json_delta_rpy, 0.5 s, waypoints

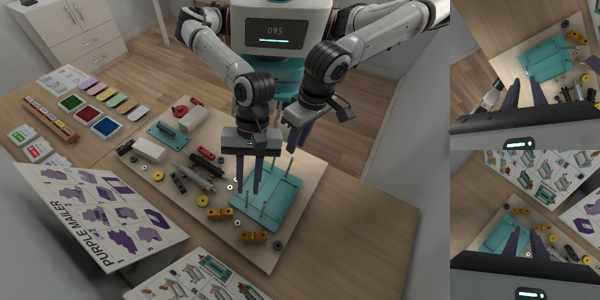R 657 -4 187, 34 4 -94, 13 -99 0, 28. L 503 109 196, 0 0 -100, 75 -66 0, 28. Base. Camera 895 16 681, -56 -17 -81, -22 97 -5

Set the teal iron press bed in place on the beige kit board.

{"right": {"position": {"x": 0.0, "y": -0.2, "z": 0.0}}, "left": {"position": {"x": 11.3, "y": 1.4, "z": -9.9}, "rotation": {"roll": 0.1, "pitch": -0.2, "yaw": 36.4}}}
